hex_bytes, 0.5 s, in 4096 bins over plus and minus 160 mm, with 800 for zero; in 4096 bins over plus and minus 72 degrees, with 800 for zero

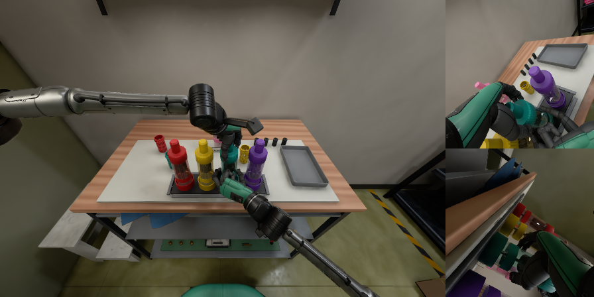R 25 422 342, -1 11 99, -100 0 -1, 49, tips 13 16 124, 23 80 125, 6 81 125, -10 43 56, -22 41 51. L 24 323 348, 0 100 -1, -46 0 -89, 53, tips 16 -12 125, 24 -79 126, 7 -81 126, -10 -41 58, -21 -41 53. Base. Head 0 38. Camera 520, 0 67 74, 100 0 0

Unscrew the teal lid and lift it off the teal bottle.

800800800800800800A3D8008008008008008008008008008008008008008008007F88027FA7FC8091809DB8027AB7E87FD8197F77FA8257EB7FE7F17FA7FB7F27F3800800800800800
